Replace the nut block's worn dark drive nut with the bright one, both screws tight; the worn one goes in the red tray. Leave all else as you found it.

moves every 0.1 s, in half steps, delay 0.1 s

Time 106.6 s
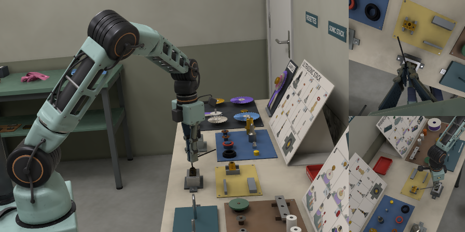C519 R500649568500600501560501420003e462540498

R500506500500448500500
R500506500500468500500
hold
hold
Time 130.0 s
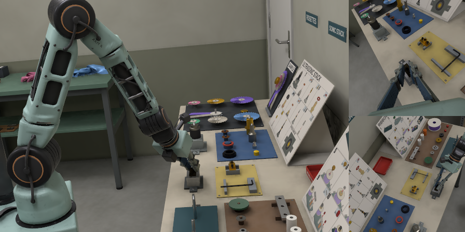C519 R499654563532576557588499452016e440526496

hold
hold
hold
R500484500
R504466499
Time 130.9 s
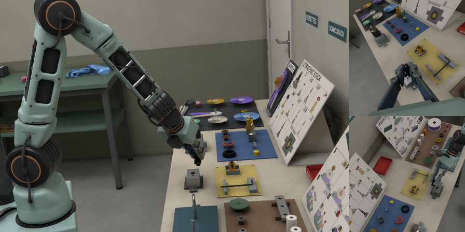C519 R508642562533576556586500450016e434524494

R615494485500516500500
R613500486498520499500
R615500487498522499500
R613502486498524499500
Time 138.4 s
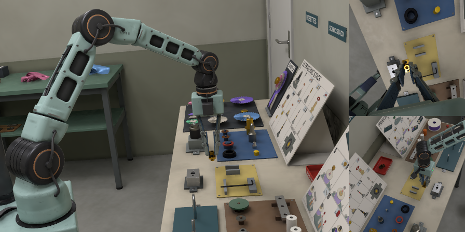C519 R513644570501600501600499493016e442537532

R439514479
R462524486
R483526493
R494520498
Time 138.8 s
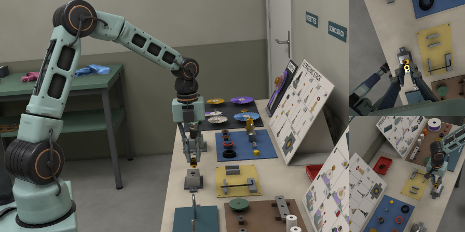C519 R500647565501600501600499493016e434531528

R500512500
hold
hold
hold
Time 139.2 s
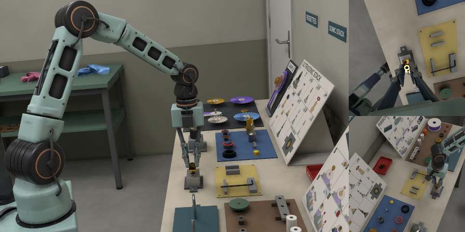C519 R499650564500600501600500494016e435532529

hold
R500500500
R500502500
R500504500
R500504500
R500504500
R500506500
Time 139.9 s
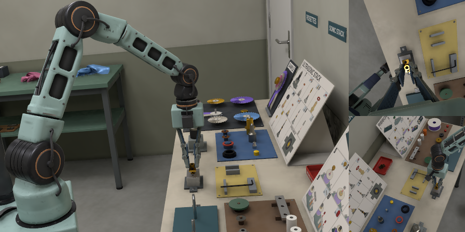C519 R499651564500600501600500493016e435532529

R500506500
R500506500
R502506501
R502506501
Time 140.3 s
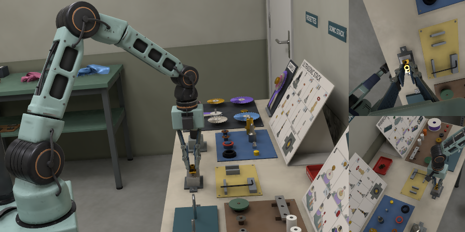C519 R499652564500600501600500494016e436533529

R499504502
R499504502
R498504499
hold
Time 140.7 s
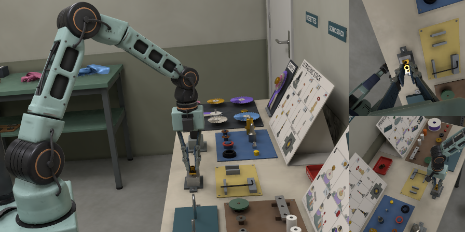C519 R499653564500600500600500493016e436533530

R501500498
R502502499
hold
R501502502
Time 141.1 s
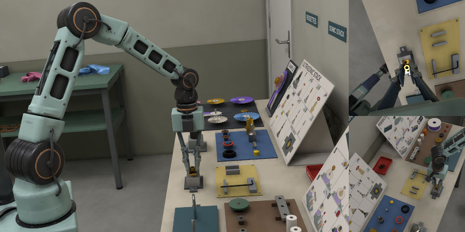C519 R499654564500600501600500493016e436533530

R499502502
R500504500
hold
R500500500
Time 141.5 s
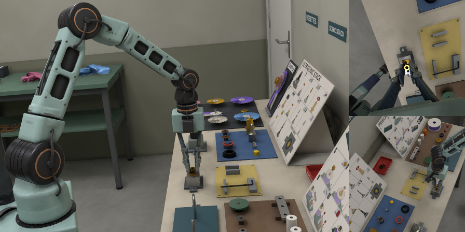C519 R499654564500600501600500493016e436533530

hold
hold
R500500500500500500510
hold
hold
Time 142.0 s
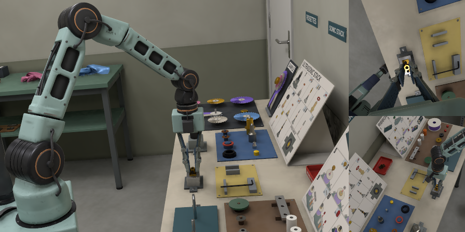C519 R499654564500600501600500493018e436533530

hold
R500486500
R500464500
R514450488506484495500
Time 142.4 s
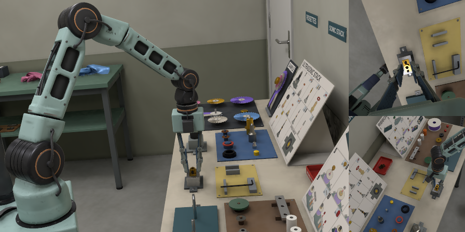C519 R499653564500600501600500493026e436533530

R540454466514460490500
R556468452517440484500
R559484451519426479500
R555496456520422475500
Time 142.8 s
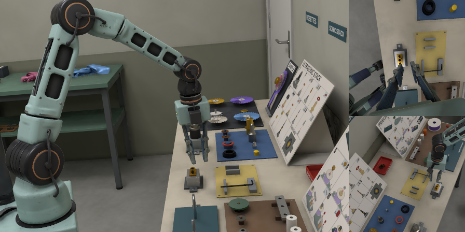C519 R507644558506599509598492520026e435529520

R552500459518424470500
R545502463514428469500
R542502465512430466500
R548506460511434464500
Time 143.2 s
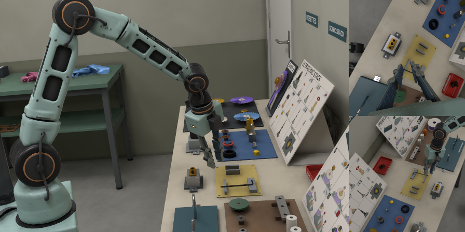C519 R518644549516595528569469566026e438527508

R550510459510436461500
R545522463507442462500
R534540471506452466500
R522546484505468476500
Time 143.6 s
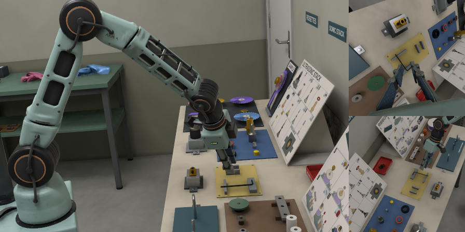C519 R528646541524587544521451585026e446529495

R511542493502486488500
R501526498499496496500
R498510501
hold
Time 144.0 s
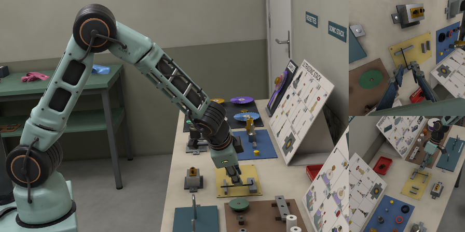C519 R531655538527583549503449586026e453533489

hold
R504514507500500500486
R508526515
R511528518
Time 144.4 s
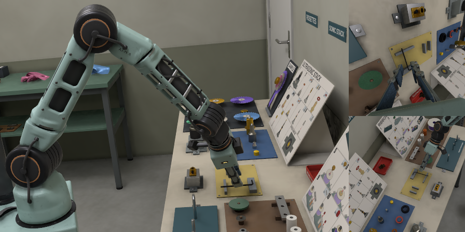C519 R531656539527583549503449586024e454534488

R509524517
R507520512
R504516507
hold
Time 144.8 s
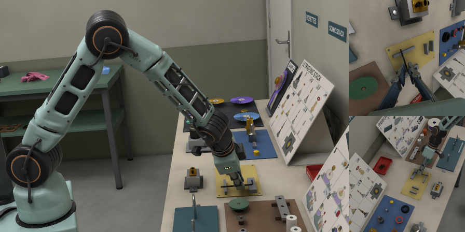C519 R533662542527583548503449586012e459538489

R501502498
hold
R500500500500498500488
hold
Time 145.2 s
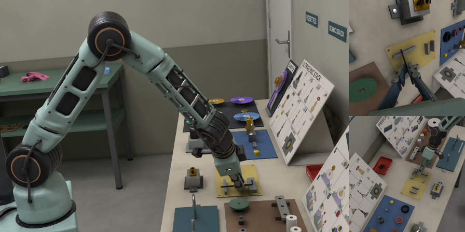C519 R533663542527583549503449586012e460538489

R500500500500500500500
hold
hold
hold
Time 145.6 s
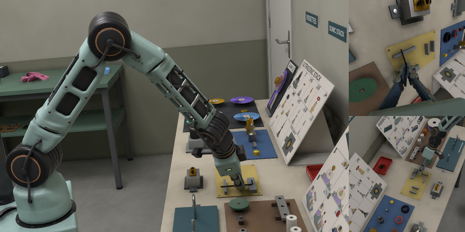C519 R533663543526583549503449586003e460539489

hold
hold
R500476500
R498450501494502498500
R481440509480504496500e432454552
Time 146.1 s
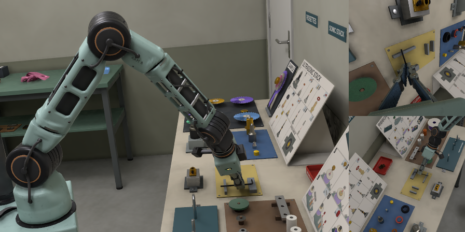C519 R533661543527583549503449586003e459537489

R463442520467506492500e411448571
R460456521461508490500e411458580
R464476521463508491500e428476578
R469490520467508492500e444488573
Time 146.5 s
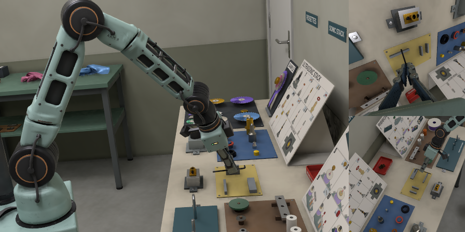C519 R527649546533589531504466594003e443528502

R468492517467508492500e449494570
R465494519463508491500e453500571
R463498520457510491500e458510575
R463498520453510490500e465518579
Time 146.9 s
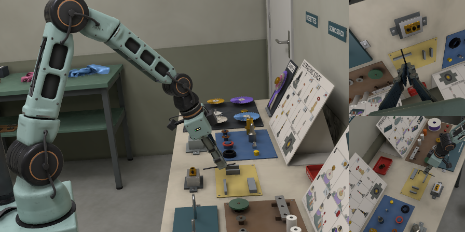C519 R519647551540592503509493599003e429527521

R459498523447512490500
R452498527438514490500
R442498533430516489500
R435496535426518490500
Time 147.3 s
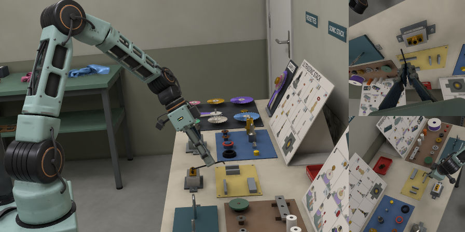C519 R510646555544584469517526595003e425533536

R430498537431518494500e476610628
R420500545434518497500
R423506541448514499500
R441520530466510500500
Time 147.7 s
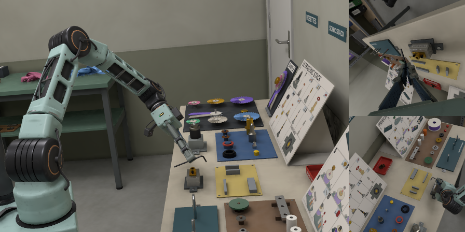C519 R495645564541555427530567567003e420554563

R464528516485506500500
R483528507496502501500
R496520501
hold
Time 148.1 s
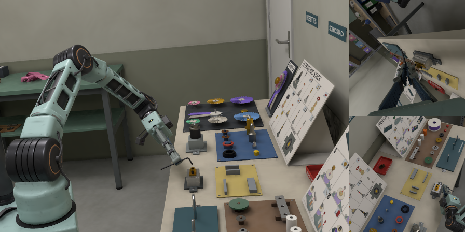C519 R486650568538542418534577555003e418567571

hold
hold
R500508500
R502514499499500502500
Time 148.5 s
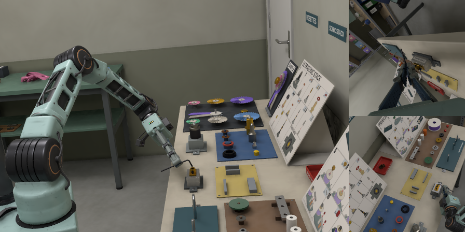C519 R486651568538543418533576555003e418567571

R504518499
R504518499
R502516499
R502512499498500501500
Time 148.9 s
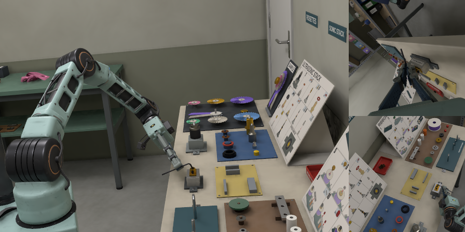C519 R487654568537543418533577555003e419569572

hold
hold
R500502500502500501500
hold
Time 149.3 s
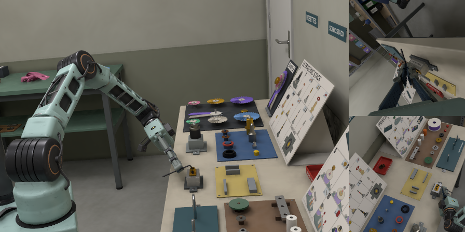C519 R487655568537541417533578554003e419571573

R502502501502500501514
hold
R500502500499500502500
hold
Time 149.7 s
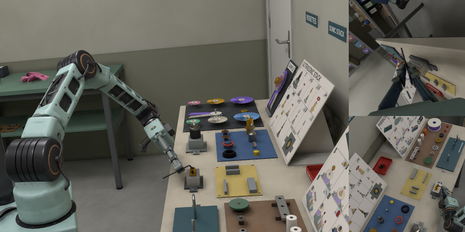C519 R487656568537542417533577554014e419571573

R500498500502500501500
R498488508510498501500
R496476513522494503500
R499474510543488505500
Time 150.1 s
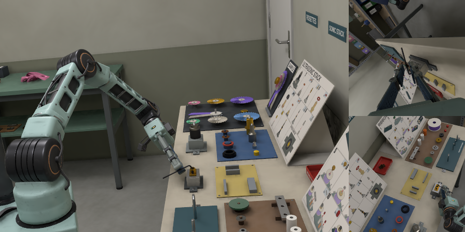C519 R487654569538546420532575558020e418565570

R508478500561482506500
R513484491569482508500
R514488490570482511500
R514492488569482513500
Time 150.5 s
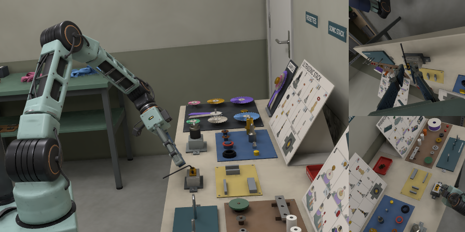C519 R489650569543577453519543588020e416537546

R515490486565484513500
R517488484551488511500
R517490486532494505500
R509496492516498503500
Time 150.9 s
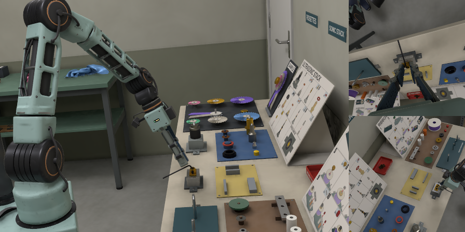C519 R492648566539592491508506600020e418526526

hold
R500500500
hold
R502502501500498500492
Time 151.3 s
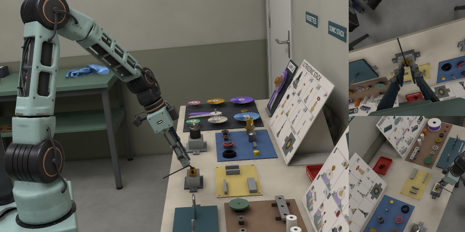C519 R493648565538593498507499600020e418525521

R504512499498496499500
R509522497498492499500
R509524497
R507518498
